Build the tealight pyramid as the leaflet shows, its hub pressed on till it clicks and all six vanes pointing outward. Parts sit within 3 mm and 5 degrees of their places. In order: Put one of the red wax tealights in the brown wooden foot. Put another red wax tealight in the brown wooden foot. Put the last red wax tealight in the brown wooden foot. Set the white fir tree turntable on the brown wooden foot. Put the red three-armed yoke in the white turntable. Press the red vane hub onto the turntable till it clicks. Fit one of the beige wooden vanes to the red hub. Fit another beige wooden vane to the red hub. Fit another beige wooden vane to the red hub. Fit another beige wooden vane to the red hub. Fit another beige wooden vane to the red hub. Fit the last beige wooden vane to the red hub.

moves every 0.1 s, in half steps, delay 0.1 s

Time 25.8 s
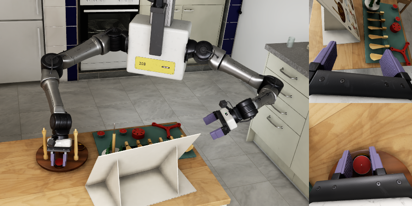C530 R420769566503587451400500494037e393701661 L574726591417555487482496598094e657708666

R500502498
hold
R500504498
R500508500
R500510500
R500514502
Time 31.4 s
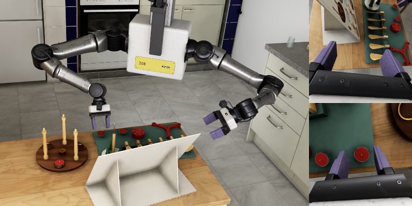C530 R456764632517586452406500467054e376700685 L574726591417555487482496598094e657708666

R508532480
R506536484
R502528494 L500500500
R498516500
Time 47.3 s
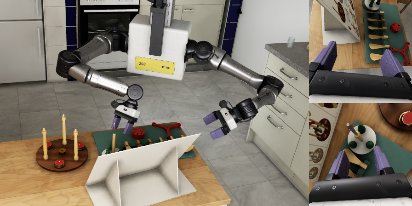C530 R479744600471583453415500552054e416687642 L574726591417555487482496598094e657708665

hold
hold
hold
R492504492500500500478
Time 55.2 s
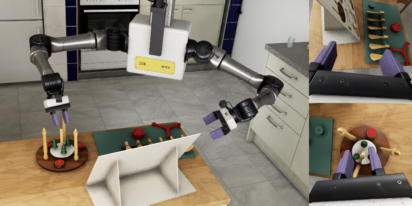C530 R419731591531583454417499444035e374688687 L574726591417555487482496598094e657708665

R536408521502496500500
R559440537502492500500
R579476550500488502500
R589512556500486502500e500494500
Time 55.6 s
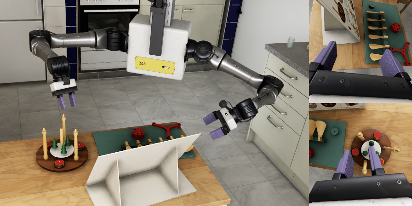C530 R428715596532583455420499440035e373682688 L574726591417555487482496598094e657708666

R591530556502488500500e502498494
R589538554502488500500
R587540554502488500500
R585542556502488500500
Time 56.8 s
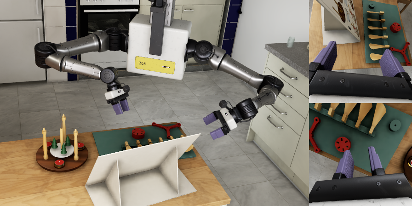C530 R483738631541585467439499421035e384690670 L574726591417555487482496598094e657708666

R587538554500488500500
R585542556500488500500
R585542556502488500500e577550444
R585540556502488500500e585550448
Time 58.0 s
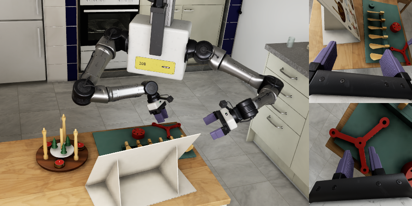C530 R531764662547585478458500409035e432722644 L574726591417555487482496598094e657708665

hold
hold
hold
R508514494500498502496
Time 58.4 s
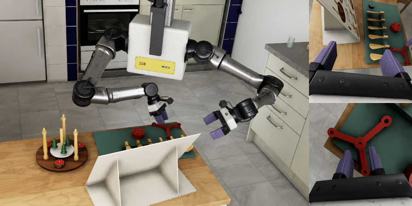C530 R532766662547585478458500409035e433724645 L574726591417555487482496598094e657708665

R518530488
R516534490500498500500
R506528496
R500516500
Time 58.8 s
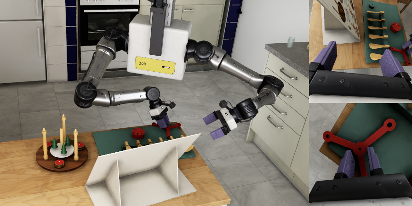C530 R534772660547586479459500409031e435726645 L574726591417555487482496598094e657708665

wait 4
R500500500500500500477
hold
hold
hold
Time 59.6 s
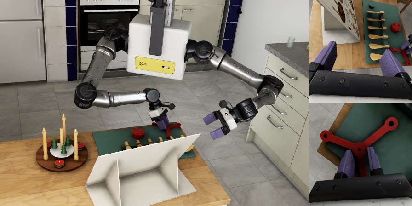C530 R534773660547586479459500409031e434728646 L574726591417555487482496598094e657708665

hold
hold
hold
hold
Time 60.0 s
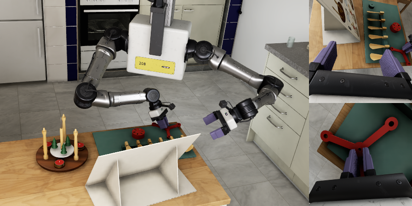C530 R534773660547586479459500409014e434728646 L574726591417555487482496598094e657708665

R498486500e500486492
R496462498e500472486
R478446486500506500500e482462488
R449442469500514500500e448456499
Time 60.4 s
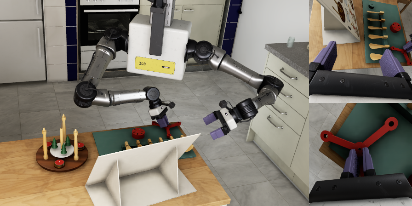C530 R534769660547586479459500409013e434725645 L574726591417555487482496598094e657708665

R423446456500520500500e420452510
R413450450500524500500e410448518
R411454448500524500500
R413454448500524500500
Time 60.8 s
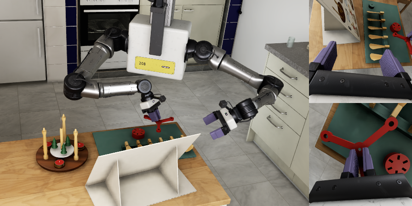C530 R520758652544586473448500415013e420715646 L574726591417555487482496598094e657708666

R411456450500524500500
R411456450500524500500
R411456448500524500500e423446548
R411456448500524500500e431442551
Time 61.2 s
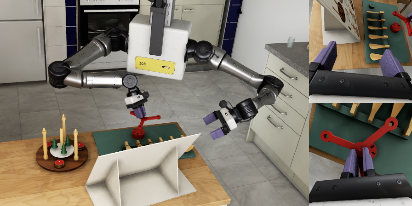C530 R501748641539585466434500425013e401705655 L574726591417555487482496598094e657708666

R411456448500524502500e433452555
R411456450500524502500e441460557
R411456450500524500500e451464557
R409456448500524500500e453460557
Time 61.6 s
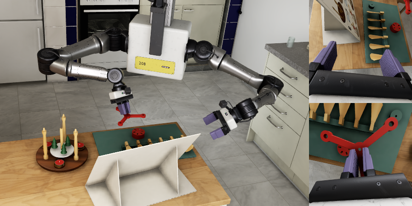C530 R482739631532586459421500438013e387695666 L574726591417555487482496598094e657708666

R409456448500524500500
R411456450500524500500
R411454450500524500500
R411454450498524502500
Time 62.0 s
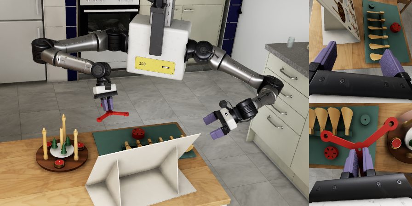C530 R463729620525586455412501453013e379688678 L574726591417555487482496598094e657708666

R409456450500524502500
R409456450500524500500
R411456450500524500500e489478524 Le500498500
R409456450498524500500e492480520
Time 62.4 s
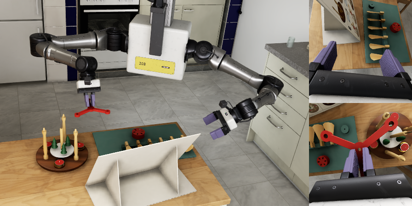C530 R444720609516586451405500469013e375684686 L574726591417555487482496598094e657708666

R409460448500524502500e496484510
R407468448500526502500e498488506
R423494458500522500500
R451534475498514500500
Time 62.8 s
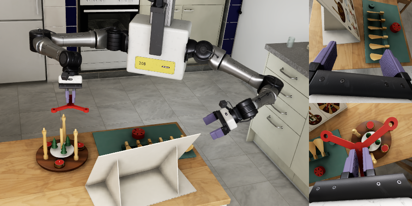C530 R424711598507586449401500486013e374680688 L574726591417555487482496598094e657708666

R478554490
R496548496
R500528498
R500512500
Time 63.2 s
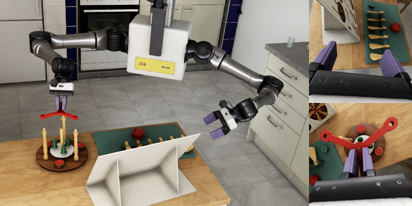C530 R418719595504585448400500493013e373684689 L574726591417555487482496598094e657708665

hold
hold
hold
R502508500
R502514500502500500500
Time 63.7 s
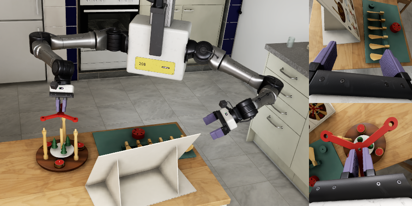C530 R417721595504585448400500492013e373684689 L574726591417555487482496598094e657708665

R502520502
R500524500
R500534500
R500538500
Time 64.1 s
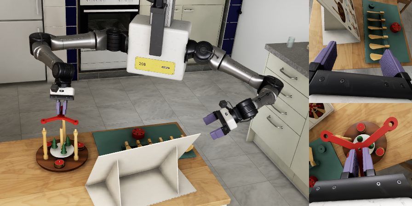C530 R418725595504586449400500492013e373686689 L574726591417555487482496598094e657708665

R500534500
R500528500
R500524500
R500522500
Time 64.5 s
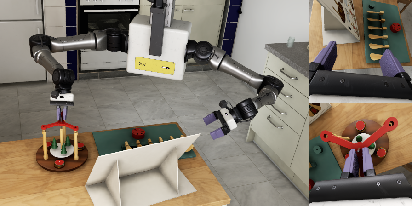C530 R418732595504586449400500492013e373688689 L574726591417555487482496598094e657708665

R500514500
hold
hold
R500502502500500500540
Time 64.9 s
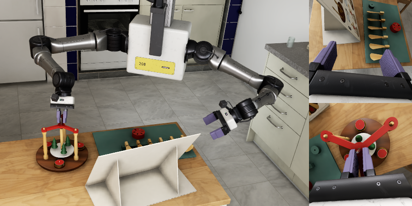C530 R418735595504586449400500492013e373690688 L574726591417555487482496598094e657708665

R500502502500500500540
R500502500500500500540
R500502500500500500540
R500500500500500500540
R500498500500500500540
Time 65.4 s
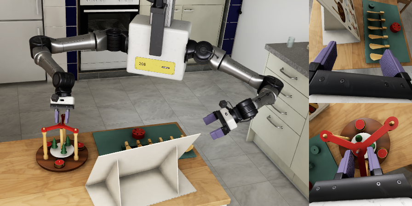C530 R418735595504586449400500492035e373690689 L574726591417555487482496598094e657708665

R500498500500500500540
R500500500500500500532
hold
hold
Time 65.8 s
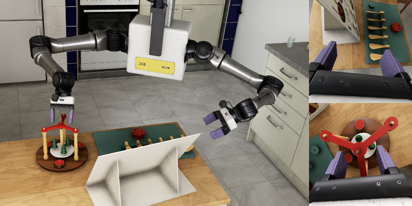C530 R418735595504586449400500492070e373690689 L574726591417555487482496598094e657708665

hold
hold
R500484500
R500456500e498476502
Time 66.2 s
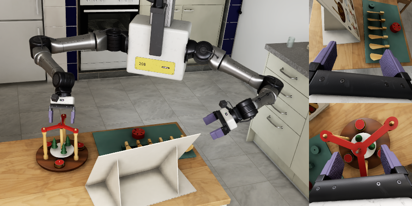C530 R418735595504586449400500492080e373690689 L574726591417555487482496598094e657708665

R508430504500498500500
R524418513500494500500
R549444525500490500500
R575490538500484500500
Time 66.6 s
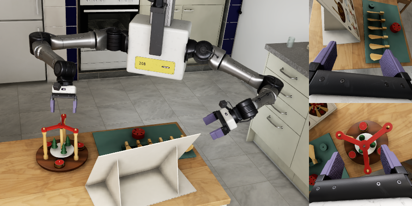C530 R421720597505586449401500490080e373684689 L574726591417555487482496598094e657708666

R591532546500482500500
R593550550500482500500
R591556550500482500500e510518478
R589556548500480500500e515518472
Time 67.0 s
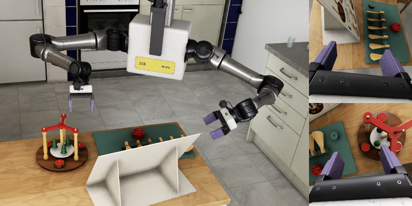C530 R440727607511586450403500477080e374686686 L574726591417555487482496598094e657708666

R589556548500480500500
R589556548500482498500
R589556548502482498500
R589556548502482500500
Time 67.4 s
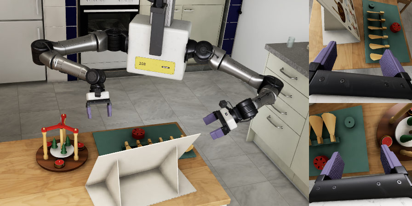C530 R458739617518586452407500464080e378692680 L574726591417555487482496598094e657708665

R589556546500480500500e539540451
R589556548500480500500e543542451
R589554548500482500500e549546449
R589556548500482500500
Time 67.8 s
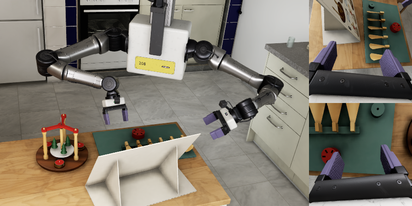C530 R477751627525586455413500451080e386700670 L574726591417555487482496598094e657708665

R587556548500482500500
R585554548500482498500
R573544542500484498500
R551532529500488500500e545532477
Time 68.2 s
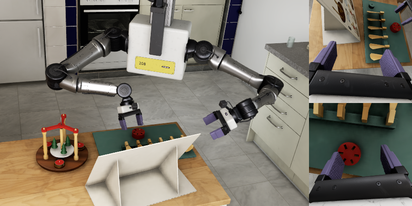C530 R496762637531586459420500440080e398713660 L574726591417555487482496598094e657708665

R530518515
hold
hold
R498500500
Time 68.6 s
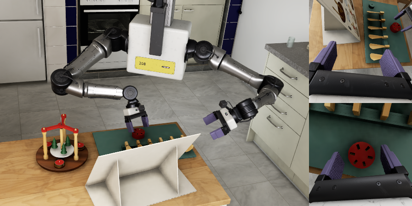C530 R501766640532586460422500437080e405718657 L574726591417555487482496598094e657708665

R500500500
R504508496
R510524486
R512534484
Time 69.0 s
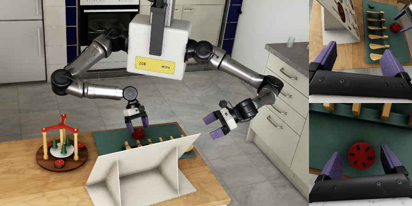C530 R502767639532586460422500438080e405718657 L574726591417555487482496598094e657708665

R508532492
R502522498
hold
R500502500
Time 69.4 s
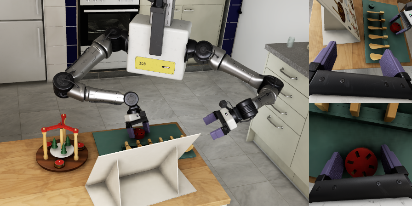C530 R503773637532586460422500438080e407722657 L574726591417555487482496598094e657708665

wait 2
R500500502500500500472
hold
R500500500
hold
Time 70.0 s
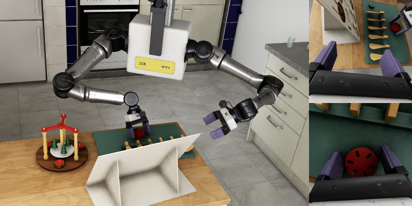C530 R503773638532586460422500437080e407722657 L574726591417555487482496598094e657708666

hold
hold
hold
hold
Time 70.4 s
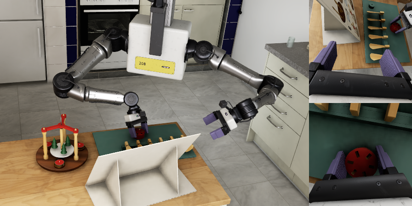C530 R503773637532586460422500437061e407722657 L574726591417555487482496598094e657708666

R500486500
R500462500e498474488
R488436492500504500500e488454486
R468420479500510500500e474440493
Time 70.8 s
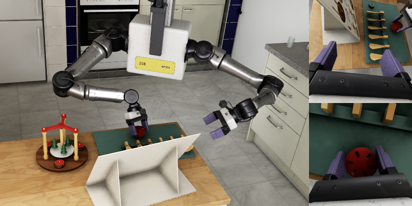C530 R503767638532586460422500438061e407720656 L574726591417555487482496598094e657708666

R447422467502516500500
R429432458500522500500
R417444452500526500500
R413450450500528500500
